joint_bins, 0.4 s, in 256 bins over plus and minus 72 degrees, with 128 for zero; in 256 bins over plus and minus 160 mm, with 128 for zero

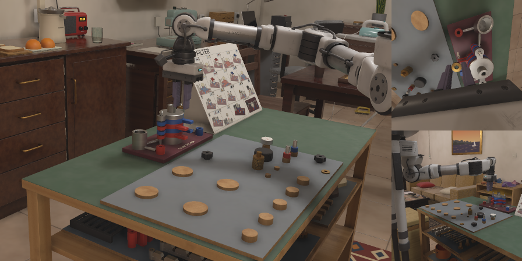R joints 40 95 -86 78 -85 95 -60, 837 -9 156, -1 0 -100, 99 14 -1, 23. Torso joints 595. Base. Camera -31 969 497, 61 -73 -31, -76 -65 6

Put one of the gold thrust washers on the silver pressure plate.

114 128 126 102 126 127 113 44 128 128 128 128
